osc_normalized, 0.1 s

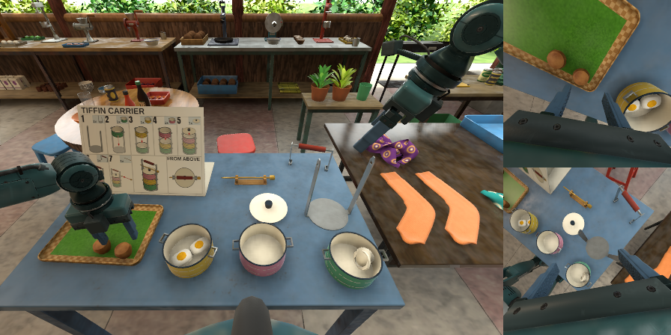R 508 -249 1150, 24 31 -92, 78 -63 -1, 110. L 412 327 914, -2 0 -100, 21 -98 -1, 58. Base. Head 0 40. Camera 114 0 1386, 77 0 -64, 0 -100 0

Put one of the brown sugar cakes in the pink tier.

[0.000, 0.000, 0.000, 0.000, 0.000, 0.000, -1.00, 0.005, 0.037, -0.006, -0.004, -0.007, 0.062, -0.06, 0.000, 0.000, 0.000, 0.000, 0.000]
